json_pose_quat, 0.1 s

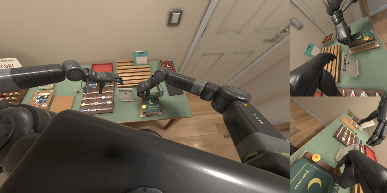R 355 127 77, 0 0 -100, -36 93 0, 9, tips 16 30 124, 16 63 125, 6 44 66, -10 40 58, -21 41 53. L 307 315 162, 0 0 -100, -73 68 0, 96, tips 15 23 117, 21 -117 118, 4 -118 119, -13 -118 115, -28 -115 94. Base. Head 17 62. Camera 52 22 669, 45 14 -88, 29 -96 0
{"right": {"position": [0.355, 0.127, 0.077], "rotation": [0.001, -0.182, 0.983, -0.002], "gripper": 0.009, "thumb": [0.016, 0.030, 0.124], "index": [0.016, 0.063, 0.125], "middle": [0.006, 0.044, 0.066], "ring": [-0.010, 0.040, 0.058], "little": [-0.021, 0.041, 0.053]}, "left": {"position": [0.307, 0.315, 0.162], "rotation": [0.000, 0.399, -0.917, 0.000], "gripper": 0.096, "thumb": [0.015, 0.023, 0.117], "index": [0.021, -0.117, 0.118], "middle": [0.004, -0.118, 0.119], "ring": [-0.013, -0.118, 0.115], "little": [-0.028, -0.115, 0.094]}, "base": [0.000, 0.000, 0.000], "head": [0.295, 1.080]}

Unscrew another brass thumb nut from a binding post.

{"right": {"position": [0.355, 0.128, 0.077], "rotation": [-0.001, -0.396, 0.918, -0.004], "gripper": 0.000, "thumb": [0.016, 0.039, 0.121], "index": [0.017, 0.052, 0.122], "middle": [0.006, 0.044, 0.063], "ring": [-0.010, 0.041, 0.057], "little": [-0.021, 0.041, 0.052]}, "left": {"position": [0.308, 0.315, 0.162], "index": [0.021, -0.117, 0.117], "middle": [0.004, -0.118, 0.118]}}
